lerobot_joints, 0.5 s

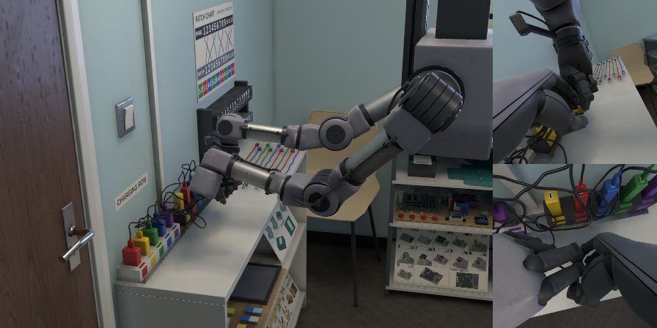R joints 51 -16 46 2 -93 53, 621 -37 85, -44 57 -70, 62 -37 -69, 1, tips 15 34 108, 22 55 109, 5 45 64, -12 42 58, -28 40 52. L joints 37 -11 65 50 -73 -50, 633 -27 98, 1 -52 -85, -52 73 -45, 23, tips 20 -28 124, 22 -66 125, 5 -66 125, -11 -32 67, -26 -32 61. Torso joints 457. Base. Camera -57 1461 785, 35 -87 -34, -93 -37 -3
{"right_j1.pos": 50.6, "right_j2.pos": -16.3, "right_j3.pos": 45.8, "right_j4.pos": 2.4, "right_j5.pos": -93.2, "right_j6.pos": 53.1, "right_grip.pos": 1, "right_thumb_x.pos": 15.4, "right_thumb_y.pos": 34.2, "right_thumb_z.pos": 107.8, "right_index_x.pos": 21.6, "right_index_y.pos": 55.2, "right_index_z.pos": 109.5, "right_middle_x.pos": 5.0, "right_middle_y.pos": 44.8, "right_middle_z.pos": 64.5, "right_ring_x.pos": -11.6, "right_ring_y.pos": 41.7, "right_ring_z.pos": 57.6, "right_little_x.pos": -27.6, "right_little_y.pos": 39.7, "right_little_z.pos": 52.4, "left_j1.pos": 37.1, "left_j2.pos": -11.2, "left_j3.pos": 64.9, "left_j4.pos": 50.2, "left_j5.pos": -72.7, "left_j6.pos": -50.4, "left_grip.pos": 24, "left_thumb_x.pos": 19.6, "left_thumb_y.pos": -28.2, "left_thumb_z.pos": 124.4, "left_index_x.pos": 22.2, "left_index_y.pos": -66.3, "left_index_z.pos": 125.2, "left_middle_x.pos": 5.0, "left_middle_y.pos": -65.7, "left_middle_z.pos": 125.2, "left_ring_x.pos": -10.6, "left_ring_y.pos": -32.4, "left_ring_z.pos": 67.2, "left_little_x.pos": -25.9, "left_little_y.pos": -32.2, "left_little_z.pos": 60.6, "t1.pos": 457.2, "forward.pos": 0.0, "left.pos": 0.0, "turn_left.pos": 0.0}

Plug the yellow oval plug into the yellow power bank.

{"right_j1.pos": 50.6, "right_j2.pos": -16.3, "right_j3.pos": 45.8, "right_j4.pos": 2.4, "right_j5.pos": -93.3, "right_j6.pos": 53.0, "right_grip.pos": 0, "right_thumb_x.pos": 16.2, "right_thumb_y.pos": 38.0, "right_thumb_z.pos": 106.2, "right_index_x.pos": 21.7, "right_index_y.pos": 51.9, "right_index_z.pos": 108.2, "right_middle_x.pos": 5.0, "right_middle_y.pos": 44.8, "right_middle_z.pos": 64.5, "right_ring_x.pos": -11.5, "right_ring_y.pos": 41.8, "right_ring_z.pos": 57.5, "right_little_x.pos": -27.2, "right_little_y.pos": 39.0, "right_little_z.pos": 53.1, "left_j1.pos": 37.4, "left_j2.pos": -11.3, "left_j3.pos": 64.5, "left_j4.pos": 49.9, "left_j5.pos": -72.9, "left_j6.pos": -50.4, "left_grip.pos": 2, "left_thumb_x.pos": 21.6, "left_thumb_y.pos": -42.2, "left_thumb_z.pos": 123.5, "left_index_x.pos": 20.7, "left_index_y.pos": -47.2, "left_index_z.pos": 119.8, "left_middle_x.pos": 5.0, "left_middle_y.pos": -65.3, "left_middle_z.pos": 125.3, "left_ring_x.pos": -11.0, "left_ring_y.pos": -32.7, "left_ring_z.pos": 67.5, "left_little_x.pos": -25.8, "left_little_y.pos": -32.8, "left_little_z.pos": 60.3, "t1.pos": 457.2, "forward.pos": 0.0, "left.pos": 0.3, "turn_left.pos": 0.0}
